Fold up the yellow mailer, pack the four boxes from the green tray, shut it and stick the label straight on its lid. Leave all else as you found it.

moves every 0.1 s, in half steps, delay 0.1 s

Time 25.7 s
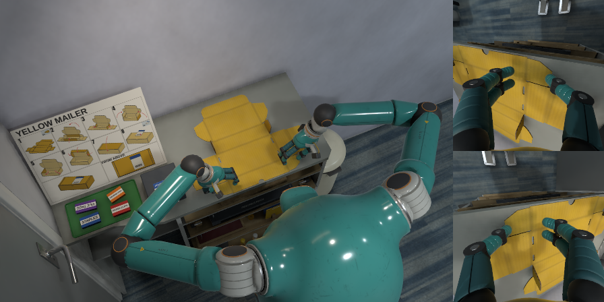C562 R545860432462591487414459470051t500462648i512530646m488530646e641804432 L487860407538591515415540467051t500537647i512469646m488469646e421811339

R492482497t500508498 L508482503
Rt500510498 Lt500491498
Rt500511498 Lt500490498
Rt500512498 Lt500489497
Rt500512498 Lt500488497
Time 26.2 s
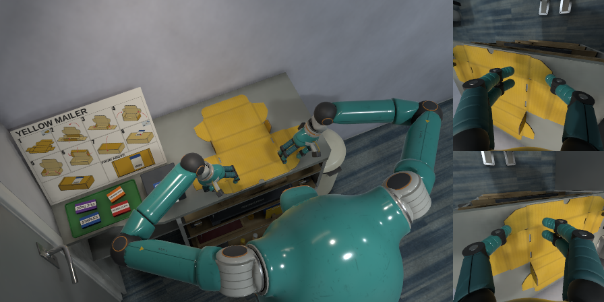C562 R545857432461591487414459470050t500463647i512530646m488530646e641803432 L488858407538591515415541467050t500536646i512469646m488469646e420810339

Rt500513497 Lt500488497
Rt500513497 Lt500487498
Rt500514497
Lt500487498
Rt500514497 Lt500486498
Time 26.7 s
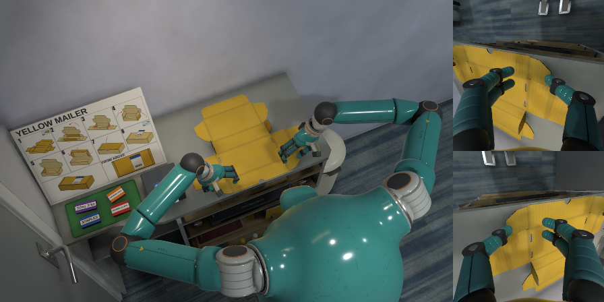C562 R545857432462591487414460470048t500465646i512530646m488530646e641803432 L487858407537592515414540467048t500535645i512469646m488469646e420809339

R487492496 L513492504501500494500
R477478492497498508500t500515497 L521480508501500492500t500486498
R470476488493498517500 L529476509505502485500t500485497
R468486488489498528500 L532486512511502473500
R462498487488498534500t500516497 L536498515512500466500t500484497
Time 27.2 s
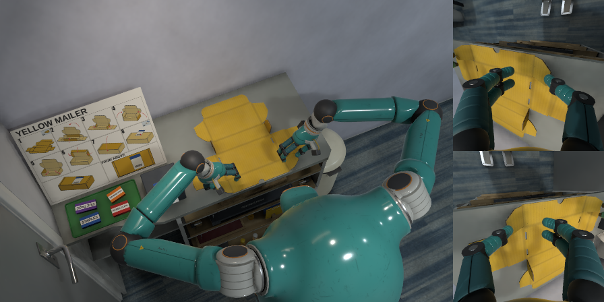C562 R543852431457589485416455470047t500466645i512530646m488530646e642802431 L489853408542589516416545468047t500534645i512469646m488469646e420809339

R454508484485498536500t500515498 L542510518513500464500
R456518484487500528500t500503502 L540518517509500471500t500498502
R460512485t500492505 L538512515t500509505
R466516488t500488505 L536518513503500494500t500513506
R471528491t500486504 L528530511t500515505
